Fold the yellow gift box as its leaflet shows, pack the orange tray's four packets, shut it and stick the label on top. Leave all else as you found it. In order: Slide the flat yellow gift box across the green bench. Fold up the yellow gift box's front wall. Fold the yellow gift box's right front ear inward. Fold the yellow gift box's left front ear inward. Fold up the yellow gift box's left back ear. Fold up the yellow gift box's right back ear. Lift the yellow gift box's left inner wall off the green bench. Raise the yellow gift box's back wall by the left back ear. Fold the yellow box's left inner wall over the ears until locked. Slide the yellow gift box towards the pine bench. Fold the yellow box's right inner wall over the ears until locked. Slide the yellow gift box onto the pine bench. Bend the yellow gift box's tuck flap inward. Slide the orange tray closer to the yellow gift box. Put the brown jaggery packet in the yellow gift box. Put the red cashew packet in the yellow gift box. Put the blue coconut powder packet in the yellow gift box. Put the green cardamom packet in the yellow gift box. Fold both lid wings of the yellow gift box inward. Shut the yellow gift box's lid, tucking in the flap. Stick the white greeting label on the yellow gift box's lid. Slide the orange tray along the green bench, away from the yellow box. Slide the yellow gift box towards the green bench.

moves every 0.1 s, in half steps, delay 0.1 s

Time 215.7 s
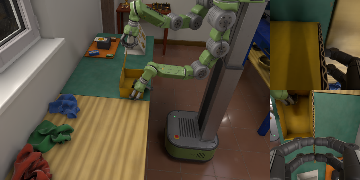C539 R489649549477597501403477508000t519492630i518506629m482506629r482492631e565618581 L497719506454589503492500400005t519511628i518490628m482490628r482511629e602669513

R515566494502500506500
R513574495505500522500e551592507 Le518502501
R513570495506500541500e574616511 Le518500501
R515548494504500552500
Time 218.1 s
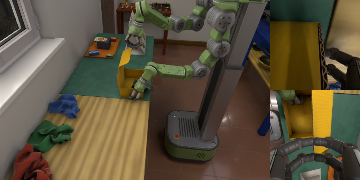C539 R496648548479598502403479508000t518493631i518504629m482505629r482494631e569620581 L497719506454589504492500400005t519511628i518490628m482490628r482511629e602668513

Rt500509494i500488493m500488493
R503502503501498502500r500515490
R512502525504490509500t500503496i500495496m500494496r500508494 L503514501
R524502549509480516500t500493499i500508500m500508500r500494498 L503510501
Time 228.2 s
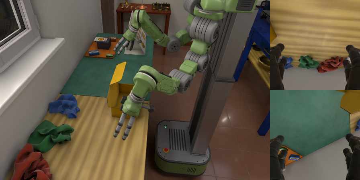C539 R481659562456590504448478417126t518426647i518574646m482574647r482426646e567652572 L489661397465593504489501401126t519574647i518426646m482426647r482574647e555641445

hold
hold
hold
hold
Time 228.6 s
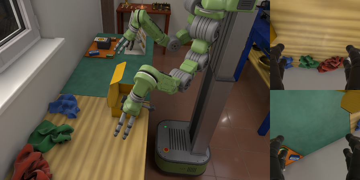C539 R481660561456590504448478417126t518426647i518574646m482574647r482426646e567652572 L488662397465594504489501401126t519574647i518426646m482426647r482574647e554641445

hold
hold
R503504501 L503502501
R500516500e497516499 L500516500e497516499
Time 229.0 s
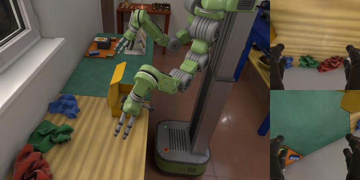C539 R481659562456590503448478417126t518426647i518574646m482574647r482426646e567652572 L489661397465593504489500401126t519574647i518426646m482426647r482574647e554641445

R500532500e497532499 L500532500e497532499
R501546502e500544500 L501546502e500544500
R503550501e503546501 L503548503e501548502
R503548503e502546499 L503546503e500548500
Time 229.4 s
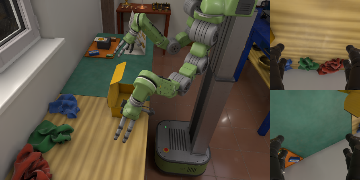C539 R481666561456590504448478417126t518426647i518574646m482574647r482426646e567658572 L488668397465594504489501401126t519574647i518426646m482426647r482574647e554647445

R503546503e500546500 L503544503e499548498
R503542501e497546499 L503542501e499546498
R503534501e495540498 L503534501e497538499
R503520501e493528499 L503518501e497524497
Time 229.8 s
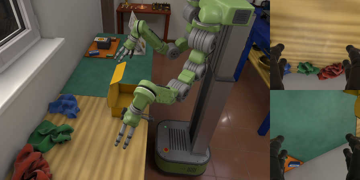C539 R481677561456590504448478417126t518426647i518574646m482574647r482426646e567669572 L488679397465593504489501401126t519574647i518426646m482426647r482574647e554657445

hold
hold
hold
hold
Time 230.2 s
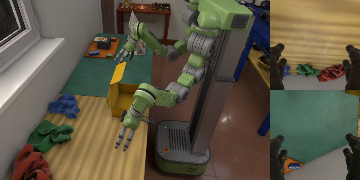C539 R481679561456590503448478417126t518426647i518574646m482574647r482426646e566672572 L488681397465593504489501401126t519574647i518426646m482426647r482574647e554660445

hold
R479506545506494504500t500506500i500494500m500494500r500506500 Lt500494500i500506500m500506500r500494500
R460512587511486506500t500512500i500488500m500489500r500512500 L501498502t500488500i500511500m500511500r500489500
R451514604514484507500t500512500i500488500m500488500r500512500 Lt500489500i500512500m500512500r500489500
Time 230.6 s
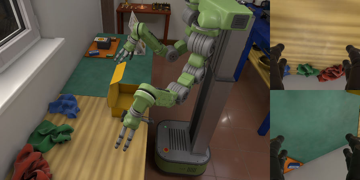C539 R479680565455589504450479416126t518427647i518572647m482573647r482428647e566673573 L488681397465593504489501401126t519573647i518428647m482427647r482573647e554660445

R452514606515484509500t500509500i500489500m500489500r500511500 Lt500491500i500511500m500511500r500489500
R452514606515484509500t500506500i500489500m500489500r500511500 Lt500494500i500511500m500511500r500489500
R451512604515484509500t500505500i500488500m500489500r500512500 Lt500494500i500511500m500511500r500489500
R451512604515484509500t500505500i500489500m500489500r500512500 Lt500494500i500511500m500511500r500489500
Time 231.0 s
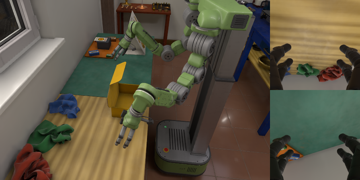C539 R468683587450586507462485409100t518441647i518557647m482558647r482443647e561675580 L488681397465593504489501401101t519560647i518442647m482442647r482558647e554660445

R454514605515484511500t500507500i500488500m500489500r500512500 Lt500494500i500511500m500511500r500489500
R452516606515484511500t500508500i500488500m500489500r500512500 Lt500493500i500512500m500511500r500489500
R451514604515486509500t500509500i500489500m500489500r500510500 Lt500492500i500512500m500511500r500489500
R454512594515488509500t500509500i500495500m500495500r500505500 Lt500491500i500512500m500512500r500489500
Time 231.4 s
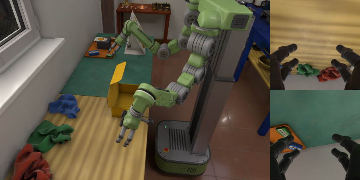C539 R457687609444582509474493404078t518449647i518543647m482544647r482457647e556676588 L488681397465593504489501401080t519552647i518456647m482456647r482545647e554660445

R459514579512490508500t500509500i500496500m500495500r500504500 Lt500491500i500512500m500512500r500488500
R464514551507494508500t500509500i500498500r500502500 Lt500491500i500512500m500512500r500488500
R467514526505498507500t500501499i500493499m500493499r500507499 Lt500491500i500512500m500513500r500487500
R469514515503500507500t500512498i500479496m500478496r500521496 Lt500488500i500506500m500507500r500488500
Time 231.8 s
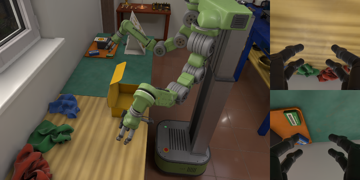C539 R447690625439579511482499402061t518460647i518537647m482537647r482463647e551673594 L488681397465593504489501401055t519541647i518470647m482469647r482532647e554660445

R472514511t500502500i500498500m500497500r500503500 Lt500487500i500506500m500506500r500494500
R472514511500500506500i500506501m500505501r500494501 Lt500487500i500504500m500504500r500496500
R470514512500500506500t500497501 Lt500496498i500507498m500508498r500493498
R471516514502500506500 Lt500487495i500521492m500522492r500479492
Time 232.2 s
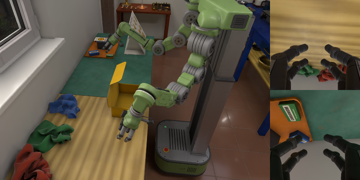C539 R440693628436576512482500402049t518465647i518529646m482529646r482471646e548672596 L488681397465593504489501401032t519526647i518478647m482478647r482521647e554660445

R470512512502500506500 Lt500497499i500503499m500503499r500497499
R472514511 Lt500489497i500510496m500510496r500490496
R472514511500500504500 Lt500502503i500489504m500489504r500511504
R471514514500502506500 Lt500502502m500491503
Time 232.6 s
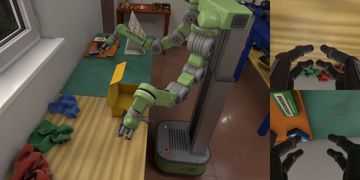C539 R434696631434574512482500402056t518464647i518536647m482535647r482464647e545671597 L488681397465593504489501401013t519518645i518489643m482489644r482511644e554660445

R473514513500502506500 Lr500510503
R472514511502500506500
R472514511502500506500
R472514511
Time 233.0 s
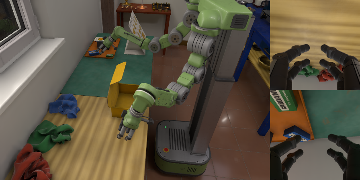C539 R427700633431572513481500402056t518464647i518536647m482535647r482464647e541668598 L488681397465593504489501401023t519519647i518481646m482481647r482519646e554660445

R473512513500500504500
R484506509
R497500503501500502500
hold
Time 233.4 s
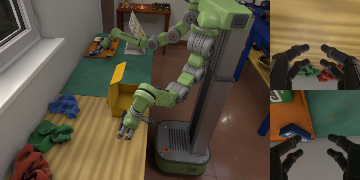C539 R421703635430570513481500402056t518464647i518536647m482535647r482464647e537665600 L488681397465593504489501401023t519520647i518480646m482480647r482520646e554660445

R504498499
hold
hold
L500500500
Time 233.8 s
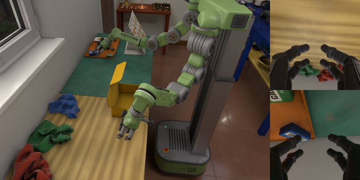C539 R421702635429570513481500402056t518464647i518536647m482535647r482464647e537665600 L488681397465593504489501401023t519520647i518480646m482480647r482520646e554660445

hold
hold
hold
R502518499
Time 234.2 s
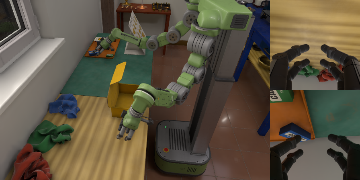C539 R421702635429570513481500402056t518464647i518536647m482535647r482464647e537665600 L488681397465593504489501401023t519520647i518480646m482480647r482520646e554661445

R501536497
R500542496
R501536497
R502526499
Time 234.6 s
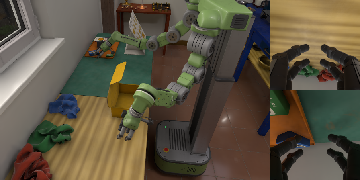C539 R421710635430570513482500402056t518464647i518536647m482535647r482464647e537666599 L488681397465593504489501401023t519520647i518480646m482480647r482520646e554661445

R502516499
R502512499
R502510499
R503508492500498500500
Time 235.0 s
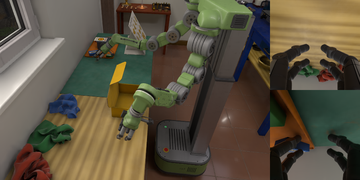C539 R420713634429569514481500402056t518464647i518536647m482535647r482464647e537666599 L488681397465593504489501401023t519520647i518480646m482480647r482520646e554661445

R502508484
R501508476497498499500
R503508471497496499500t501503500
R503508464
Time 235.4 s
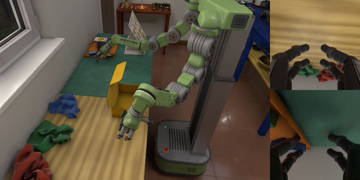C539 R420713631429569513483501401058t518462647i518536647m482535647r482464647e538667598 L488681397465593504489501401023t519520647i518480646m482480647r482520646e554661445

R504508457497496499500t502505499
R505508444497494499500t502510499
R505506431497492499500t502516499
R502506426496492500500t501520499 L501500497
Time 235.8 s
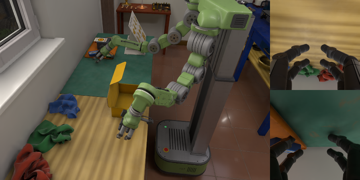C539 R420713623429569511487502401068t518451647i518536647m482535647r482464647e539669595 L488681397465593504489500401023t519520647i518480646m482480647r482520646e554661445

R502506426496494500500t501522498
R502508426496492500500t501522498
R501508426496492500500t500521497
R501508428496492500500t500520497
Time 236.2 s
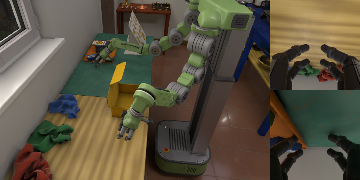C539 R420713609428569507492502400060t519459647i518536647m482535647r482464647e541671589 L488681397465593504489501401023t519520647i518480646m482480647r482520646e554660445

R503508428496492500500t500519497
R503508428496492500500t500518497
R503508428496492500500
R501508428496492500500t501516497
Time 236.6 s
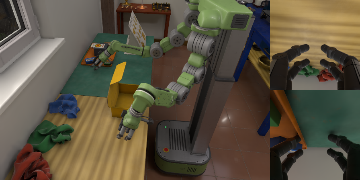C539 R420713595428569503498502400055t518464646i518536647m482535647r482464647e542673585 L488681397465593504489500401023t519520647i518480646m482480647r482520646e554660445

R501508428496492500500
R503508428496492500500e500508478
R503508428496492500500e500508478
R503508428495492498500t501514497e498502479
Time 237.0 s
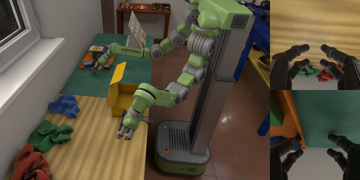C539 R420713581428569499503502400054t519466646i518536647m482535647r482464647e543674580 L488681397465593504489500401023t519520647i518480646m482480647r482520646e554661445

R503508428495492498500e497498477
R503508428496492500500e497498477
R503508428496492500500t500513498e497498477
R504508429496492500500t500512498e495496478
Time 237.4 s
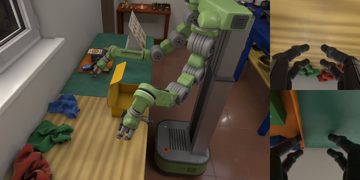C539 R420713568428569495508502400054t519466646i518536647m482535647r482464647e542674576 L488681397465593504489500401023t519520647i518480646m482480647r482520646e554661445

R504508429496492500500e495496478
R503508428496492500500e493494477
R503508428495492498500t500512498e493494477
R503508432497492497500t500512498e493494477
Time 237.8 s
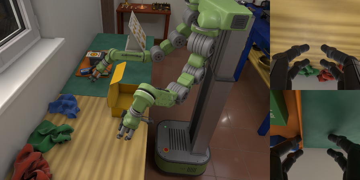C539 R420713554428569491513502401054t518465646i518536647m482535647r482464647e542673571 L488681397465593504489500401023t519520647i518480646m482480647r482520646e554661445

R503508438497494499500
R503508449496494500500t501511499
R503504460
R504486477
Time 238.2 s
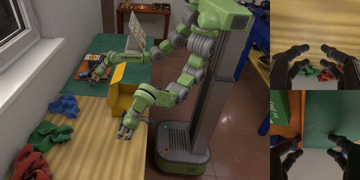C539 R420713544429569489517502402055t518465647i518536647m482535647r482464647e540672567 L488681397465593504489501401023t519520647i518480646m482480647r482520646e554661445

R505464491t501511498
R503444501t500510498
R502444506t499503499
R503466507t499492501
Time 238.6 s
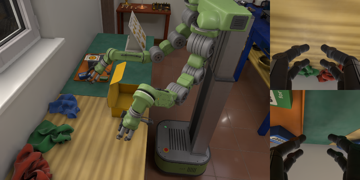C539 R420706542429569487518500402045t519475645i518536647m482535647r482464647e540671566 L488681396465594504489501401023t519520647i518480646m482480647r482520646e554661444

Rt499490502
Rt500492501
hold
hold
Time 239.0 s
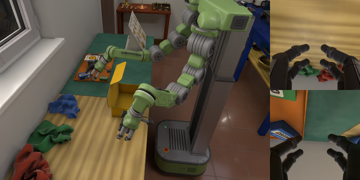C539 R420703542429570487518500402055t518465647i518536647m482535647r482464647e540670566 L488681397465593504489501401023t519520647i518480646m482480647r482520646e554661445

hold
R528492527501504493500
R553486556501508487500
R562484568500510485500
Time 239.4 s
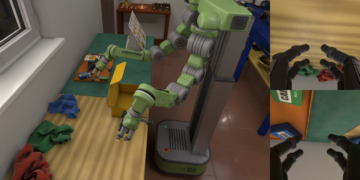C539 R424703546431572489516500401055t519464647i518536647m482535647r482464647e541671567 L488681396465594504489501401023t519520647i518480646m482480647r482520646e554661445

R563484570502510484500
R562484568502510484500
R560486569501510482500
R560486569501510482500
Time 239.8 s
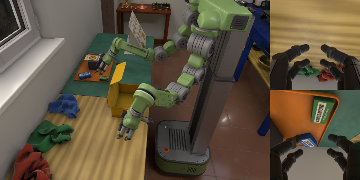C539 R437700560439579494509499400055t519464647i518536647m482535647r482464647e548674572 L488681397465593504489501401023t519520647i518480646m482480647r482520646e554661445

R558486569501510482500
R542498578502510484500
R524508587501508487500
R514516589499508487500
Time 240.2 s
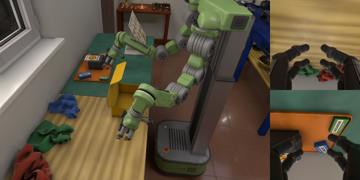C539 R447698576448586499502500400055t519464647i518536647m482535647r482464647e551675577 L488681397465593504489501401023t519520647i518480646m482480647r482520646e554661444

R511516591500508489500
R512514590502508488500
R510514584500508489500
R503526566501504491500
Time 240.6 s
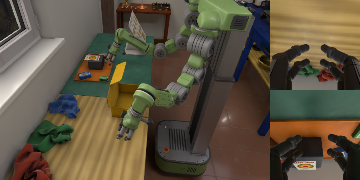C539 R450702595456590501496500400055t519464647i518536647m482535647r482464647e549673584 L488681397465593504489501401023t519520647i518480646m482480647r482520646e554661444

R493536542500502496500
R490540528
R490536523502500499500
R495528515
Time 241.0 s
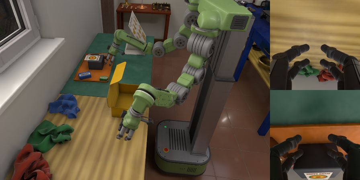C539 R448710604459591502495500400055t519464647i518536647m482535647r482464647e547673588 L488681397465593504489501401023t519520647i518480646m482480647r482520646e554661444

R500518504500500500500
R503516501
R503514501
R503510501
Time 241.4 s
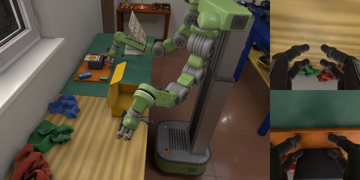C539 R447714605459591502495500400055t519464647i518536646m482535647r482464647e547673588 L488681397465593504489501401023t519520647i518480646m482480647r482520646e554661444

hold
hold
R509510501500500494500
R519510499499500487500
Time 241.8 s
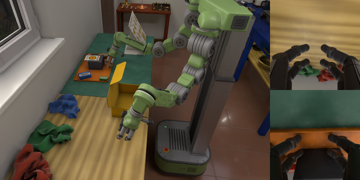C539 R447714605460591502495500400055t518464647i518536646m482535647r482464647e547673588 L488681397465593504489501401023t519520647i518480646m482480647r482520646e554661444

R528510500500500485500
R536510498500500485500t500499500i500501501
R546510497500500485500
R556510495499500487500i500502501
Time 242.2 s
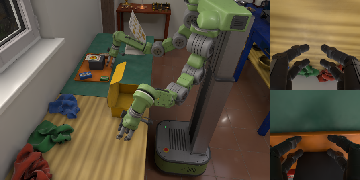C539 R452715605468595501495500400055t518464647i518535646m482535647r482464647e546672588 L488681397465594504489501401023t519520647i518480646m482480647r482520646e554661444

R564510494501500491500
R569510494501502493500
R571510493i500503501
R571510493t501501500
